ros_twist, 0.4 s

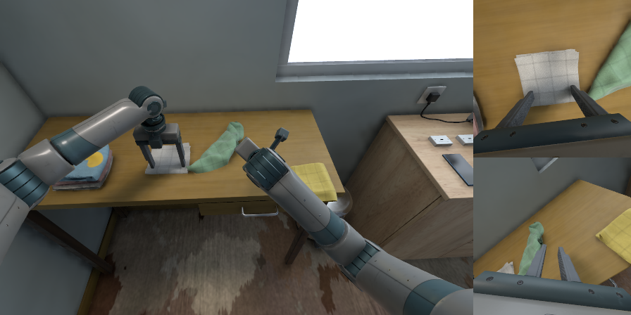R 628 -80 936, 75 0 -66, -47 -70 -53, 30. L 666 213 858, 0 0 -100, 1 -100 0, 96. Base. Head -3 49. Camera 134 -3 1488, 66 -3 -75, -5 -100 0

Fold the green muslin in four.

right_twist: {linear: {x: 0.043, y: 0.009, z: 0.013}, angular: {x: 0.21, y: 0.16, z: -0.21}}
right_gripper: {position: 0.030}
left_twist: {linear: {x: -0.029, y: 0.002, z: -0.004}, angular: {x: 0.00, y: 0.00, z: 0.00}}
left_gripper: {position: 0.096}
cmd_vel: {linear: {x: 0.000, y: 0.000}, angular: {z: 0.000}}
head: {pan: 0.00, tilt: 0.00}
